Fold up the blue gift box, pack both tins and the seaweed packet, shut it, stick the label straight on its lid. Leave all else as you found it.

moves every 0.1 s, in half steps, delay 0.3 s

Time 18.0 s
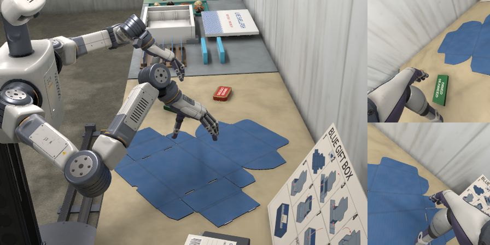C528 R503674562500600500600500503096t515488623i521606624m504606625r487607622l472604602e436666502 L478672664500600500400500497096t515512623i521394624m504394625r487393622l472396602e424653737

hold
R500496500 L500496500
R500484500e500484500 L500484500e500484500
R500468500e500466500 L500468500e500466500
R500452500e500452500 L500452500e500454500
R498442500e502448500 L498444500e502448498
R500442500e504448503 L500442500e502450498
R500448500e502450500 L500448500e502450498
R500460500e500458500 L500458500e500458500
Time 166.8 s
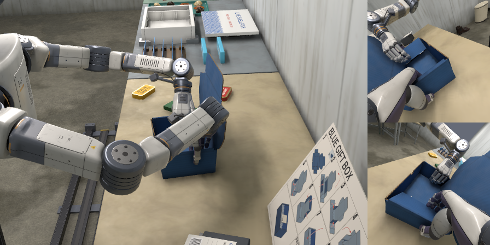C528 R503693563489599498486500599050t515514624i521577625m504581625r488578622l473579609e463646478 L488703617490599492493507600004t514462623i518443625m505444623r488445621l473442608e417650664

R493518493504498489500t501511499i500494500m500496500r500498500l500497500
R493518494504498489500t501511498i500494499m500496499r500498500l500497500
R495516495504496489500t501512498i500493499m500495499l500496500
R497514493t502512498i500493499m500496500r500498499
R497510493t502513498i500492499m500497500r500497499l500497500 Lt500478491i502517493m500505498
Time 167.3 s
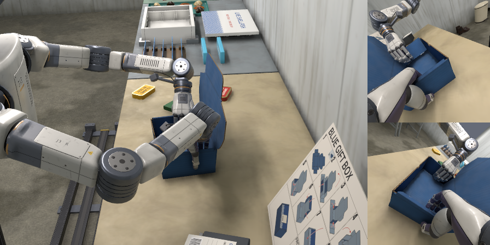C528 R502697561501600499484501599037t515523623i521572625m504576625r488576622l472575609e461648473 L488703617490599492493507600004t514462623i518443625m505444623r488445621l473442608e417650664

R499508494t502513498i500491499m500497500
R499506494500500500500t502513497i500489498m501495499l500497500
R500506492t502514496i500487497m501494499r500499500l500497500 Li498514494
R500504492t502514496i500485496m500494499r500499500l500497500
Rt502514496i500485496m500494499
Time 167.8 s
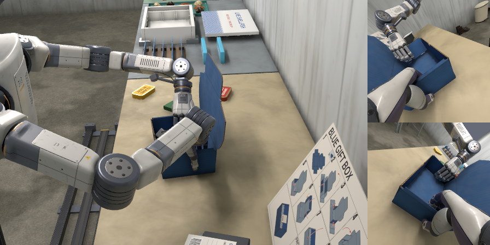C528 R502698559507600501483501599026t515529623i520570625m504571624r488572621l472570609e460649469 L488703617491599492493507599004t515462623i522444625m505444623r488446621l473442608e417650664

R501500494t502514496i500484496m500493498r500498500l500498500
R501498496t502515495i500483495
R501496496t502516495i499483495m500492498l500498500 Li498515493
R502494498t502517494i499482494m500492497r500498500
hold
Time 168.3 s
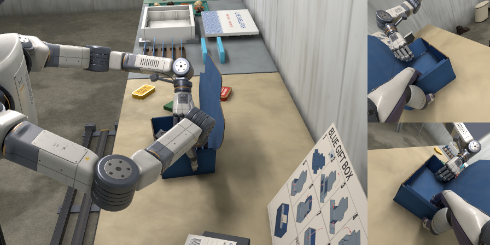C528 R501699558507600500483501599020t515533622i521568625m504568625r488571621l472567609e459649468 L488703617491599492493507599004t515462623i522443625m505444623r488445621l473442608e417650664

R502496498502500500500t502519493i500481494m500491497r500498500l500498500
hold
Rt502520493i499480493r500498500
Rm501491497r500498500l500499500
hold
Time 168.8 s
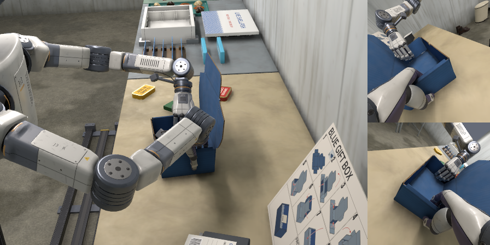C528 R501698558507600500483501599015t515536622i521566625m504566624r488568621l472564609e459649468 L488703617491599492493507599004t515462623i522443625m505444623r488445621l473442608e417650664

hold
Rt502520492i499480493m500490496r500498500l501498500
hold
R502500502
R504502503
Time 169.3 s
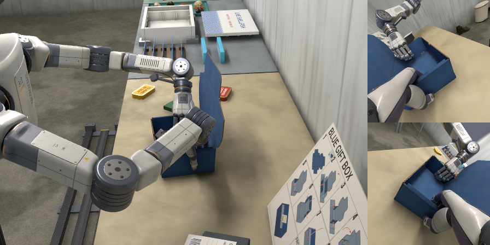C528 R501698558507600501483500599013t515537622i521564625m504565625r488566621l472563609e459649467 L488703617491599492493507599004t515462623i522443625m505444623r488445621l473442608e417650664

Rr500498500
hold
hold
Rr500497499
R500502502502500502500t502518494i499485495m500493497r500498500
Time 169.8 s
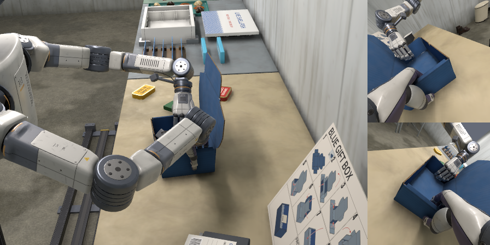C528 R502698558507600501483500599012t515536623i521563625m504563624r488563621l473561610e459649468 L488703617491599492493507599004t515462623i522443625m505444623r488445621l473442608e417650664

Rt501512496i499488496m500494498r500499500
R499504504502500502500t501508498i500492498m500496499
R497504504502500502500t500503499i500497499m500499499
R497504505501500504500t500500499i500501500m500501500r500501500l500501500
R497504504501500504500t500499499i500503500m500503500r500503500l500504500
R497506504501500504500t500498499i500505500m500505500r500506500l500506500
R495510503501500506500t501495500i500505500m501506500l500508500
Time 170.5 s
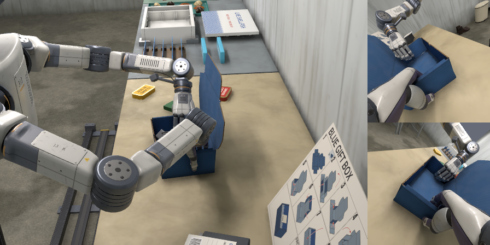C528 R501698558506600502483499599014t515534624i521563625m503563625r488563621l473561609e459649468 L488703617491599492493507599004t515462623i522443625m505444623r488445621l473442608e417650664

R495512503500500510500t501494501i500504500m501506501l500508500
R496514501501502515500t501494502i500503500r500502500l500505500
R496514501501502516500t500497501i500500499m500501500r500498500l500499500
R494514501501500515500t500506499i500496499m500498499r499500500l500496500 Li498516492
R496512501502500513500t501514497i500492499m500496499r500499500
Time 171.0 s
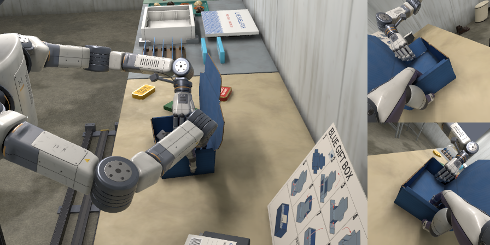C528 R500700559499600503483497599030t515526624i521571626m504571625r488569621l473571610e459651470 L488703617491599492493507599004t515462623i522443625m505444623r488445621l473442608e417650664

R498508498500500508500t502522494i500488498m500494499r500498500
R500504498t503529490i500485496m500493498r501496499
R500502500t503525490i500486496
Rt503524490i499485495m500494498r500497499l500497500
R501500504t503522491
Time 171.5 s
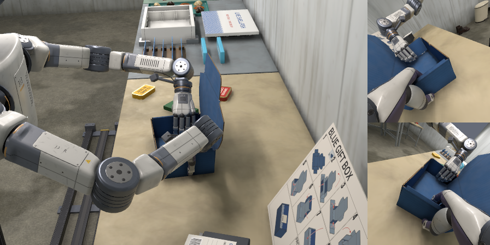C528 R498702558489599504484494599022t515530623i521566625m504568624r488569621l473568610e459652471 L488703617491599492493507600004t515462623i521443624m505444623r488445621l473442608e417650664

R501498504t502521492i499486495m500495499
R502498502r500499500
R502498502t503522491i500485495m500495499l500498500
R502498502i500484495m500494498
R502498502r500499500l500498500
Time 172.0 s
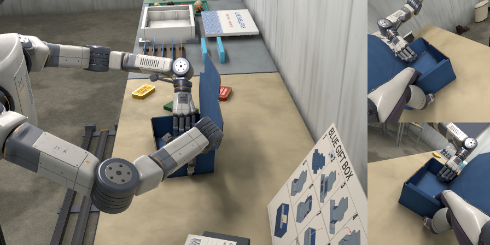C528 R498702557489599504484495599012t515537622i520563624m504564624r488565620l473565610e458653471 L488703617491599493493507600004t515463623i521444624m505444623r488445621l473442608e417650664

R502496502
Rt502521491i499484494m500494498r500499500l500498500
R501496504
R501496504 Li499515494m500504499
hold
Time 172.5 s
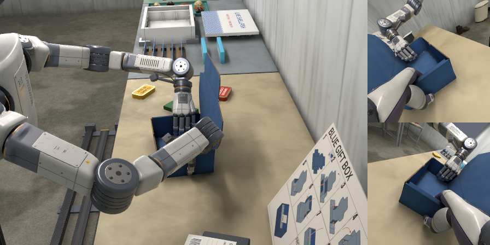C528 R498702557489599504484495599008t516539622i521561625m504562624r488564620l472562610e458653470 L488703617491599493493507600004t515463623i521444624m505444623r488445621l473442608e417650664

Ri499484494m501494498r500499500l501498499
hold
hold
hold
R501500504 L498512500t499484494i498511495m500502500
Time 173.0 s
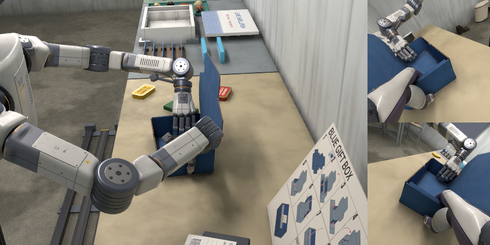C528 R498702557489599504484495599007t515539622i520561624m504561624r488563620l472561609e458652470 L488703618491599492493507600004t515463623i523444625m505444623r488445621l473442608e417650664

R501502504 L500510500t499490497i498508497m500501500r500502499
R501504504 L500508500t500496499i499503499r500501500
R501504504 L500506500t500501500i501499500m500499500r500499500l500499500
L500502502t500503500i501497500m500496500r500496500l500496500
L500498502t500500499i501499500m500499500r500499500l500499500
L500490500500498500500t500501499i501498500m500497500r500497500l500497500
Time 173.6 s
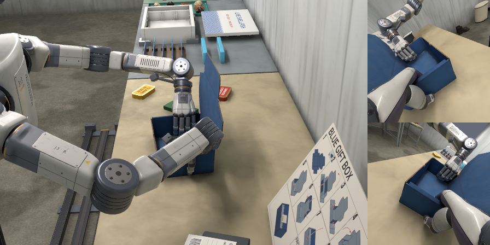C528 R498702557489599504484495599006t515539622i520560624m505561624r488562620l473561609e458653470 L488703617490599493493507600006t515464624i522443625m505444623r488445621l473442608e417650664

Rt503519493i500484494m500494498r500499500l499499500 L500480498501496496500t500506500i500494500m500493501r500492500l500492500
L498460498504492491500t500514500i500488500m500488501r500489500l500490501
Rt502519493i500483493m500493497 L495444497507488487500t500510501i499492501m500493502r500491501l500492501
L495430497507486487500t500511501i499489501m500489502r500489501l500489500
Rt502519492i500481492m500492496r500499500l500498500 L493426493504488489500t500504501i499494501m499493501l500492500e478466528
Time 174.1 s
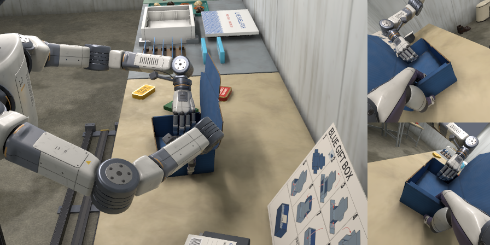C528 R498702557489599504484494599005t515540622i520560625m504561624r488562620l472560609e458653470 L488699618493600493490506599022t515472624i523436625m505436624r488436621l473433609e415648666

Re502494498 L491430484501488494500t500508500i499489500m499489500r500489500l500490500e485468522
L490438471498484498500t500502500i499497500m500496500r500496500l500496500e487476516
Rr500498500l501497499 L485460444498466498500t500510500i500490500m500490500r500489500l500490500e483486515
L482482419498450498500t500504500i500497500m500496500r500496500l500496500
R500500500 L477498403496440497500t500512500i500488500m500489500r500488500l500490499
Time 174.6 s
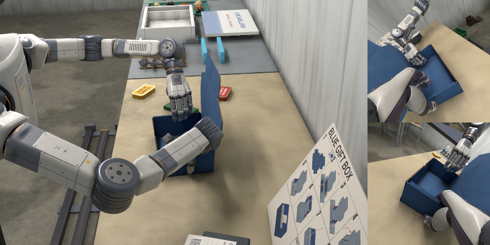C528 R498702557489599504484495599004t515541622i521560625m504560624r488561621l472560609e458653470 L487684615501600497481504598046t515484624i521423626m504423625r488423622l473421609e410642671

L478500398495436495500t500504500i500496500m500496500r500496500l500497500
L477500395495434495500t500509500i500492500m500492500r500492500l500493498
L477500395495434495500m500495500
L478500396495434495500
L480502396495432495500
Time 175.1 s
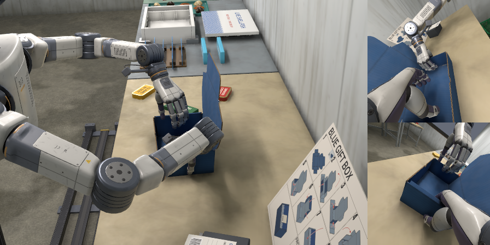C528 R498702557489599504484495599004t516540622i521560625m504560624r488560621l472559609e459652470 L482680595506600496440506580066t515494625i521412626m504413625r488412622l473410609e407641674

L482500396495432495500
Rt501519492r500498499l501499500 L482498398497432495500
L481498402497436495500
L484500411496442497500
L490502441498460498500
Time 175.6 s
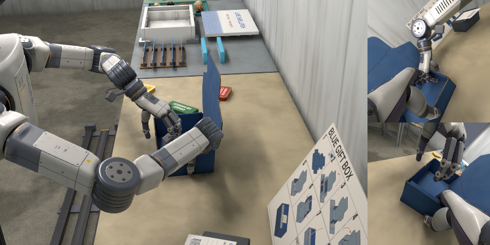C528 R498702557489599504484495599004t516540622i521560625m504560624r488560621l472559609e459652470 L476680567512599498406512530076t515499625i521408626m504408625r488408622l473408608e425652654

L494500468500480498500
L498500491500492500500
hold
hold
Rt501518493l500499500
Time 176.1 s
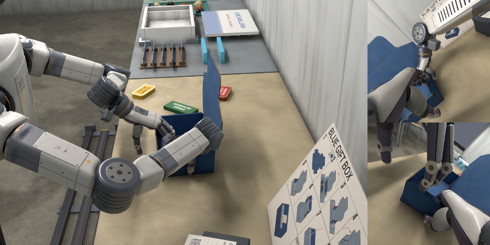C528 R498702557489599504484495599004t516540622i521560625m504560624r488559620l473559609e459652470 L473680553515599500401515501076t515499625i521408626m504408625r488408622l473408608e435658635

hold
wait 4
R498500500 L501506504500504500500e498494512
L500514510502508500500
L500524512502510500500
R500500500 L500528510500508500500
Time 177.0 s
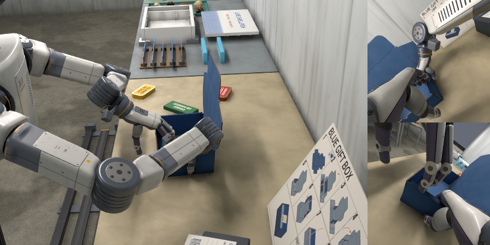C528 R498702557489599504484495599004t516540623i521560625m504560624r488559620l472558609e459652470 L473680554514599499401514501076t515499625i521408626m504408625r488408622l473408608e435658635

L501530504
Rt500517493i499481492 L500532502500502500500
L498540500
L500548502m500499502
L500552502i500499499
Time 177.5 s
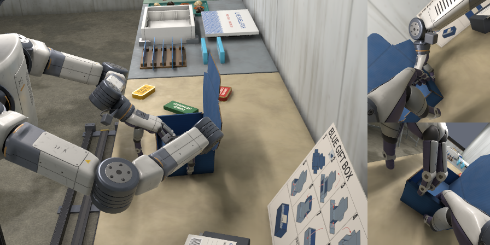C528 R498702557489599504484495599004t515541622i521559625m504559624r488559620l472558609e459652470 L474684555516599499401516507076t515499625i521408626m504408624r488408622l473408608e433659639

L500556502m501500505
L502554502
Lm501502507
hold
Lm501502508
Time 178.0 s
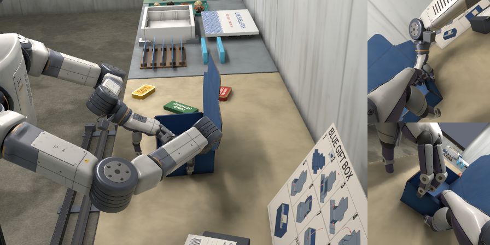C528 R498702557490599504484495599004t514540623i521559625m504559623r488559620l472558609e459652470 L473686555522598499403522507077t515499625i521408625m503406621r488408622l473408608e431661639

Lm501502508
Lm501503508
Lm502502507
hold
Lm502502506
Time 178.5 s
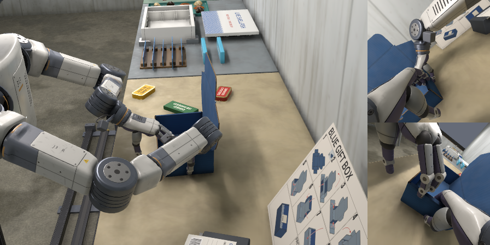C528 R498702557490599504484495599004t514540623i521559625m504559623r488559620l472558609e459652470 L473686555523597499403523507077t515499625i521407625m503407624r488408622l473408608e431661639

Rt503518493i498481491m501494497
hold
Lm500502505
Rt505520492i502481492m500494498l500499500
L505550505m499503505
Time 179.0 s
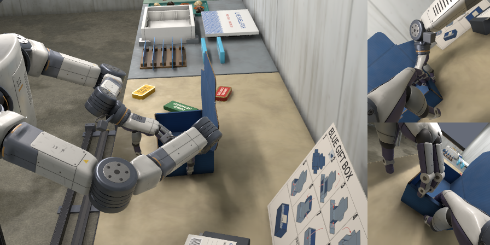C528 R497702557490599504484495599004t513540623i518559624m504559623r488559620l473558609e459652470 L473686555523597499403524507077t515499625i521407625m505407625r488408622l473408608e431661639

L505538507
L505520507t500497499i500503500m498504502r500502500l499500500e504492501
L506494509t501495501i500505501m499501500e510480500
Rl500499500 L507462514498498518500t501488501i500508501m499503499r500506500l500504501e516470503
L515420528493496513500t501478499i499513500m500507498e513460517
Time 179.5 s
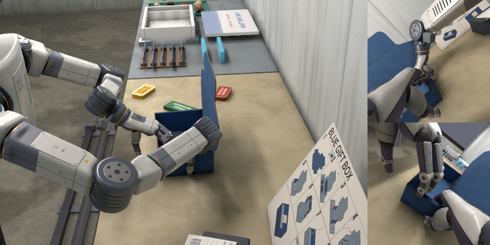C528 R498702557490599504484495599004t515539623i523558625m504558624r488558620l472557609e459652470 L473685555522597499403522507077t515499625i521408625m505407627r488408622l473408608e431661639

L522390543488496508500t501478498i499513499m500507498r500505500l500503500e508450532
L533382556485496505500t499504499i500501499m500504499r500504500l499500499e500444541
L545386560485494503500t499504500i500503500m500510500r500510500l499504499e497446542
Ri497481491l501498499 L557386563485494503500t500498500i500503500m500501500l499505498e497448536
L563390560485494503500t501484498i500509500m500502500l499505498e501448527
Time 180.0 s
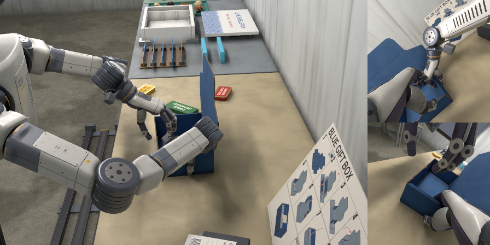C528 R498702557489599504484495599004t515539623i523558625m504558623r488558620l472557609e459652470 L476669561514599494401514504042t516476624i520423625m504415625r488414622l474416611e433653642

L569396561483494503500t500499500i500501500m500501500l499501499e499450524
L575400560484494501500t500494499i500505500m500507500l499500500
L583404562484494501500t499508501i500497500m500505500
L590414559485492501500m500503500
L599430557485492503500
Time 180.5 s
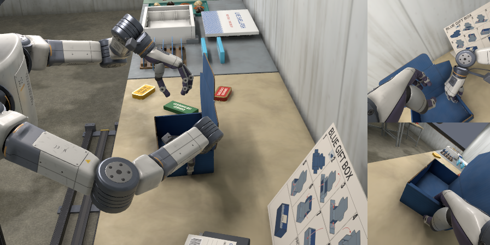C528 R498702557489599504484495599004t515539623i522558625m504558623r488558620l473557609e459652470 L491642576511598481401511498037t515475624i521427625m504420625r488424622l473422609e433640651

L605444554485494501500t500503500
L591468545487496502500
L565488530492496500500
L534500513
L513500505
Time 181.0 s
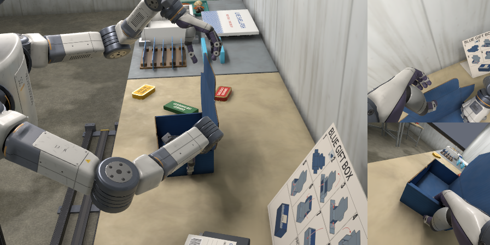C528 R498702557489599504484495599004t515539623i522558625m504558623r488558620l473557609e459652470 L517622590510594469401508491042t515481624i521425625m504424625r488424622l472422609e438629648

hold
hold
hold
Le496492507
Le490472520
L500500500e484458529
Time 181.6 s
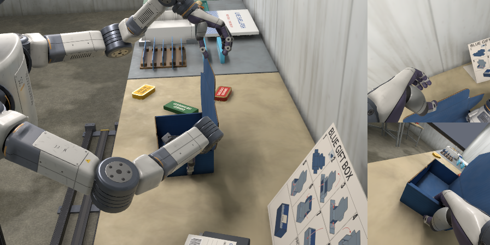C528 R498702557489599504484495599004t515539623i522558625m504558623r488558620l473557609e459652470 L521622592511594467401508490042t515481624i521425625m504424625r488424622l472422609e439628647

Le482456529
Re500500500 Le483456525
Rt503521491i498480490m500495498l501499500 Le483458521
hold
hold
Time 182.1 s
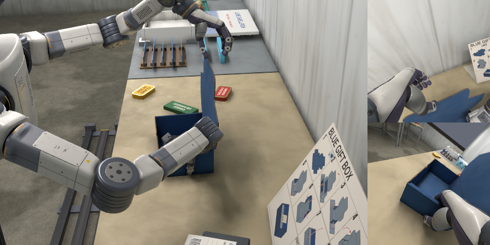C528 R498702557489599504484495599004t515539623i522558625m504558623r488558620l473557609e459652470 L521622592511594467401508490042t515481624i521425625m504424625r488424622l472422609e436622651

hold
L492510498500500498500t500495500i500504500m500504500r500506500l500505500
L484520497499500494500
L476532495500500492500i500504500m500504500r500506500l500505500
L476538495499498494500t500496500i500504500m500504500r500506500l500505500
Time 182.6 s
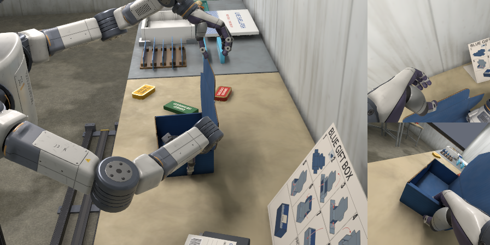C528 R498702557489599504484495599004t516539623i523558625m504558623r488558620l473557609e459651470 L521622592511594467401508490042t515481624i521425625m504425625r488424622l472422609e434616654

L485538495i500504500m500504500r500506500l500505500
L494532499500500498500t500496500i500504500m500504500r500506500l500505500
Ri496479490 L500520500t500496500i500504500m500504500r500506500l500505500
Lt500496500i500504500m500504500r500506500l500505500
Lt500496500i500504500m500504500r500506500l500505500
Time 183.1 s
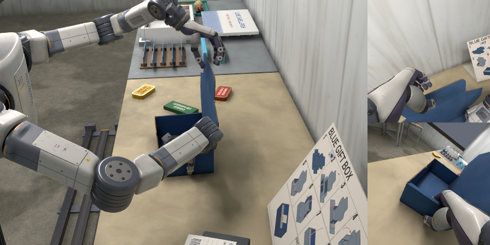C528 R498702557489599504484495599004t516539623i523558625m504558623r488558620l473557609e459651470 L516630591516593467401513489027t515474624i521432625m504432625r488435622l472431609e430622658

Lt500496500i500504500m500504500r500506499l500505500
Lt500496500i500504500m500504500r500506499l500505500
Lt500496500i500504500m500504500r500506500l500505500
L496502499500500490500t500496500i500504500m500504500l500505500
L490502498502500478500t500496500i500504500m500504500l500505500
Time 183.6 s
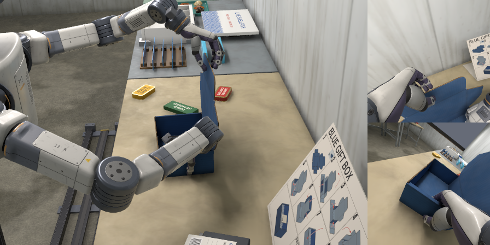C528 R498702557489599504484495599004t516539623i524557625m504558623r488558620l474557609e459651470 L516632591516593467401513489016t515469624i521438625m504438625r488444622l472438609e430623659

L482506498504500460500t500495500i500505500m500505500l500505500e465522534
L474508499507500446500t500495500i500505500m500505500e453538539
Rm500496499l501498499 L470514498507500438500t500495500i500505500m500505500e445558540
L470518496507500436500t500499500i500503500m500502500e447570530
L470530496507500436500t500492497i500505498m500500499r500502499
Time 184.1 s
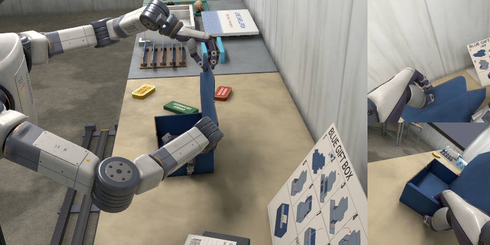C528 R498702557489599504484494599004t516539623i524557625m504558623r488558620l474557609e459652470 L515632591534589469406532490004t515463624i521444625m504444625r488448622l472446609e427626662

L470540496508500440500t500485494i500510496m500502498r500503499l501502499
L472552496507500446500t501480492i499514494m500503498
Rt503522491l501499500 L478562498504498450500i499513495m500504498
L484570497504498452500r501504498e445608479
L488574498504498452500t500489496i499509497m500504498r501505498l500502500e445606468
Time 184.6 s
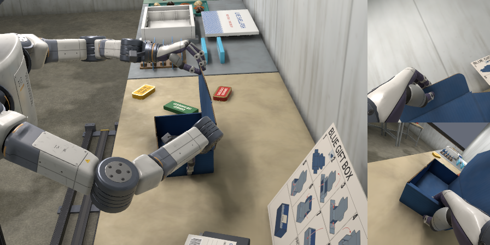C528 R498702557490599504484495599004t516539623i524557625m504558624r488558620l474557609e459652470 L507635590577558474439579494000t517458623i521443626m504446625r487448622l472445609e411647670

L496572499503498454500t500496498i500503499m500502499r501503499l500501500e451600459
L502568500503498456500t501500500i500498501m500499500r500501499l500499500e463580460
L506560501504500462500t501502499i500495500m500497500r500499499l500497500e482552468
L508546500502500472500t501503499i500493500m500496500r500498499
L508530500501500484500t500517500i500483499m501489499r500486499l500480500
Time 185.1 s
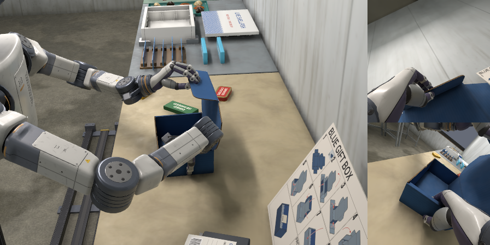C528 R498702557489599504484495599004t516539623i524557625m504558624r488558620l474557609e459652470 L504646590594526476473596498000t516460624i521445626m504444625r487445624l472446610e400666665

L508518502499500494500t499517501i500487500m501489499r501487498l500481499
L506508501m501487499r502489498l501487499
Lt499505500m500491499r502491497l501496499
L500498500t499501500l501500500
L494492501i500502499m500499500r501498499l500501500
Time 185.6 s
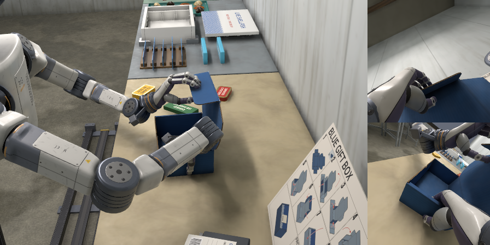C528 R498702557489599504484495599004t517539623i524557625m504558624r488558620l474557609e459652470 L504653590597509476491600500033t516476624i521428626m505428625r487427622l472426609e398673660

L486482499i500504499m500504501r499504501
L482472498m500505501r499505502
L482466498i500504500r499505501
L482462498i500504500
L472460496r500501500
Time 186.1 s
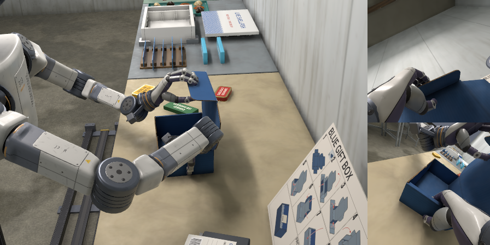C528 R498702557489599504484495599004t517539623i524557625m504558624r488558620l474557609e459652470 L502650589597509476490600499036t515477624i521427625m504425625r488425621l473426609e397673661

L456462495i500501500
L450468494i500499500
Rt503522491m501495498l499499499 L454476495i500498500
L472484496
hold
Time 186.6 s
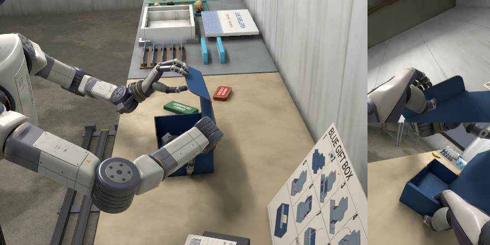C528 R498702557489599504484495599004t517539623i524557625m504558624r488558620l475557609e459652470 L495641588597509476490600499033t515477624i521431625m504428625r487428622l473426609e395671664

hold
L500500500
Rm500496498l501499500 L500500500
hold
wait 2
Rt503521492i495481491m500497499r500500501
